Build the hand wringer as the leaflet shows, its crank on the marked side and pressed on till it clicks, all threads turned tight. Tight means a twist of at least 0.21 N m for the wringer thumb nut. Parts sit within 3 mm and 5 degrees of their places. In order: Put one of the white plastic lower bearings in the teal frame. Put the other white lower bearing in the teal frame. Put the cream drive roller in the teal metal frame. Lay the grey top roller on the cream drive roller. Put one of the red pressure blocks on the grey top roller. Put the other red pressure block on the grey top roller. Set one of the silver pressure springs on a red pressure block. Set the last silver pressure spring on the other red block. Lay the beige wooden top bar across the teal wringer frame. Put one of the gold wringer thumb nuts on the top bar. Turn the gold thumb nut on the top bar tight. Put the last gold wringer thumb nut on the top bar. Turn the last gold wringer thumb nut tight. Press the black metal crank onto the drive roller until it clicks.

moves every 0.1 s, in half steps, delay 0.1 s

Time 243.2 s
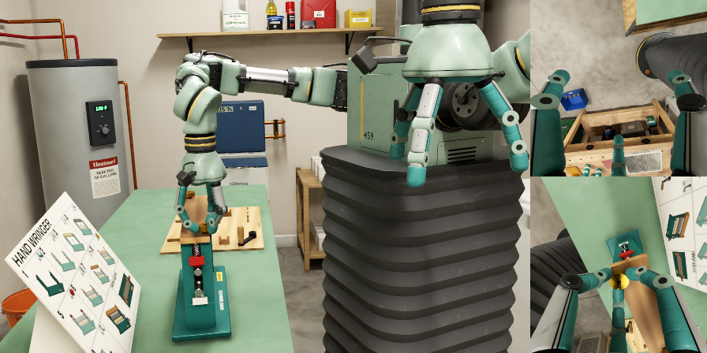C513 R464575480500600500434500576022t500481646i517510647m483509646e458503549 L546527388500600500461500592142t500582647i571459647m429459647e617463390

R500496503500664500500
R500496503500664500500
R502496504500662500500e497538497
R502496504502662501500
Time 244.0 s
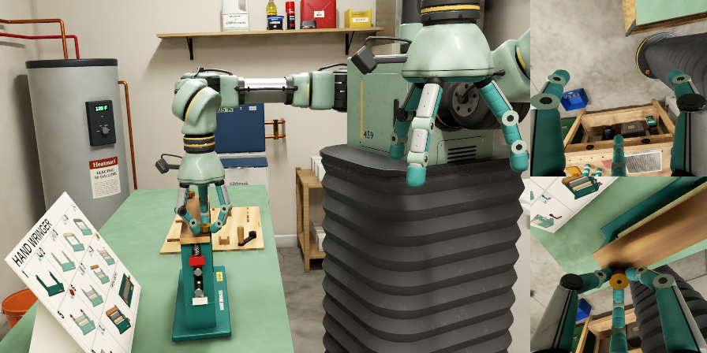C513 R464575480500600501585500552022t500482646i517510647m483510646e457513550 L546527388500600500461500592142t500582647i571459647m429459647e617463390

R502496504500662500500
R502496504500662500500e502548494
R502498504500662500500
R503498503500664500500
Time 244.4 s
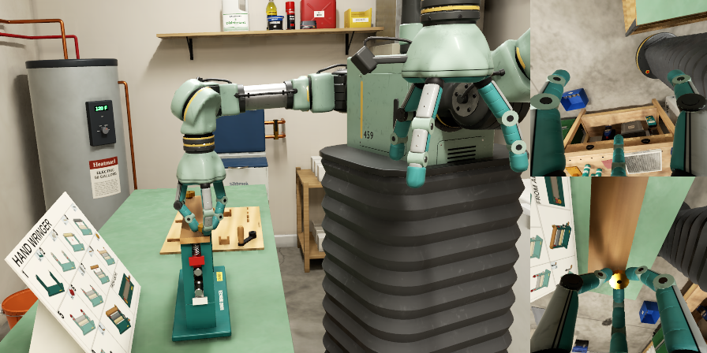C513 R463575480500600500595500468022t500482646i517510647m483510646e457520550 L546527388500600500461500592142t500582647i571459647m429459647e617463390

R503496503500664500500t500508497i489493495m510496496
R503496503500664500500t500503499i496498499m503498499
R503498503500654500500t500499500i500501500m499500500
R503498503500614500500t500498500i502501500m498501500
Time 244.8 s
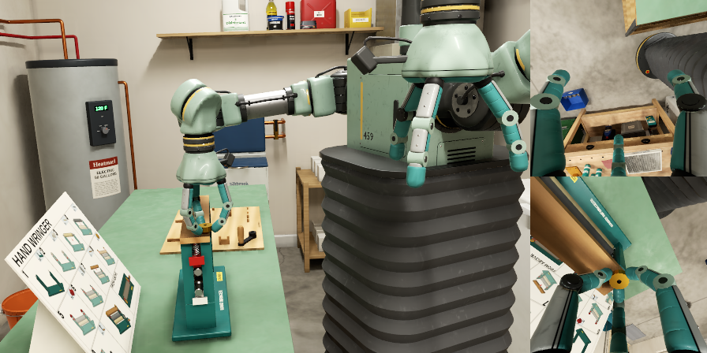C513 R463575480501600500536500407023t500481647i518509647m483510646e458527549 L546527388500600500461500592142t500582647i571459647m429459647e617463390

R503498503500568500500t500497499i503502499m497502499
Rt500497500i503502500m497502500
Rt500498500
Rt500498500m499500500
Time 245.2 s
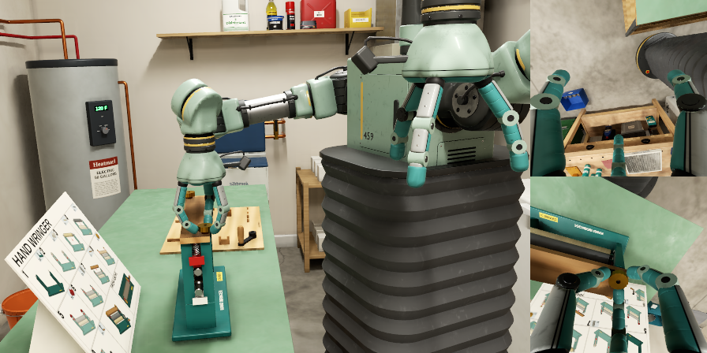C513 R464575480501600500488500401029t500477647i520511647m480511646e459531549 L546527388500600500461500592142t500582647i571459647m429459647e617463390

Ri501501500m499500501
hold
R502498504500488500500
R502498504500446500500
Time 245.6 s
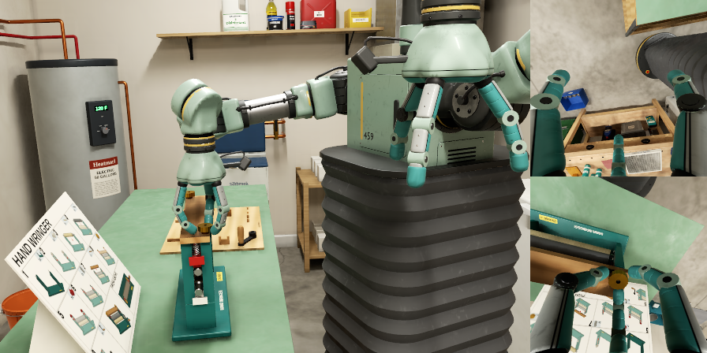C513 R464575480501600500486500401033t500475647i522512647m479512647e459531549 L546527388500600500461500592142t500582647i571459647m429459647e617463390

R502498504500400500500
R502498504500364500500
R502496504500346500500
R502496504498340499500e496460502
